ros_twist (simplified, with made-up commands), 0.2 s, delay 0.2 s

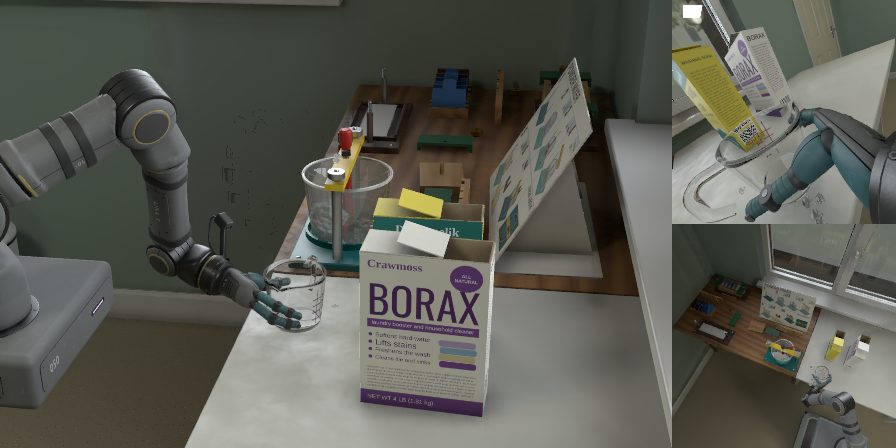R 442 244 41, 89 31 -34, 33 -94 0, 81, tips 13 -22 97, 18 101 97, 3 100 99. Base. Camera 744 -1123 821, -15 89 -42, 99 16 -1

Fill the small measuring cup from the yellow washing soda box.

twist: {linear: {x: -0.111, y: -0.040, z: 0.081}, angular: {x: 0.00, y: 0.00, z: 0.00}}
gripper: {position: 0.081}
thumb: {thumb_x: 0.000, thumb_y: 0.000, thumb_z: 0.000}
index: {index_x: 0.000, index_y: 0.000, index_z: 0.000}
middle: {middle_x: 0.000, middle_y: 0.000, middle_z: 0.000}
cmd_vel: {linear: {x: 0.000, y: 0.000}, angular: {z: 0.00}}
